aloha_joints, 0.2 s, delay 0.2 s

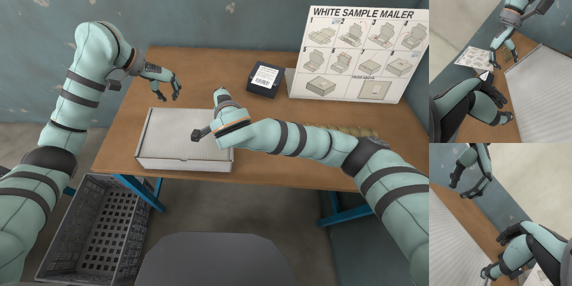R joints 62 28 -60 116 38 -115 111, 511 0 935, 43 2 -90, 90 9 43, 52, tips 13 1 105, 18 65 105, 4 66 105. L joints 51 33 -11 91 110 -112 0, 540 150 947, 1 -6 -100, -27 96 -6, 16, tips 13 -22 105, 17 -51 106, 4 -51 106. Torso joints 226. Base. Head 2 50. Camera 144 3 1335, 52 2 -85, 3 -100 0
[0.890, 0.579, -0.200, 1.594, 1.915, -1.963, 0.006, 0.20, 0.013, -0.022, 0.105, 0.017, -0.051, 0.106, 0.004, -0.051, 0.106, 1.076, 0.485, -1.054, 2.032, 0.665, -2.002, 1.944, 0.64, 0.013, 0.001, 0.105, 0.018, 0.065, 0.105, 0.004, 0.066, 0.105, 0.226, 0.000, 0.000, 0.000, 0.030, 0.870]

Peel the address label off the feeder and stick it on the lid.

[0.879, 0.649, -0.284, 1.772, 1.864, -1.984, 0.285, 0.07, 0.013, -0.032, 0.103, 0.017, -0.048, 0.105, 0.004, -0.048, 0.106, 1.065, 0.719, -1.168, 1.987, 0.267, -1.677, 2.002, 0.41, 0.013, 0.015, 0.104, 0.018, 0.057, 0.104, 0.004, 0.060, 0.105, 0.227, 0.000, 0.000, 0.000, 0.029, 0.870]
